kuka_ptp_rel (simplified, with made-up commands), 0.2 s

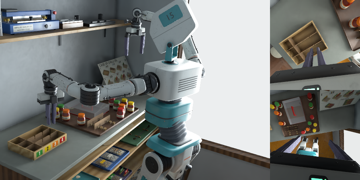R joints 147 8 -122 66 -32 99 -134, 436 -63 1278, 0 0 -100, 0 -100 0, 128. L joints 66 90 -63 88 89 -93 -7, 368 584 975, 0 1 -100, -8 -100 -1, 16. Torso joints 391. Base. Camera -920 1262 1679, 67 -67 -33, -69 -72 8

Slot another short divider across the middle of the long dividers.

L: PTP_REL {A1 -0.58, A2 0.10, A3 0.53, A4 8.32, A5 0.32, A6 0.05, A7 0.32}
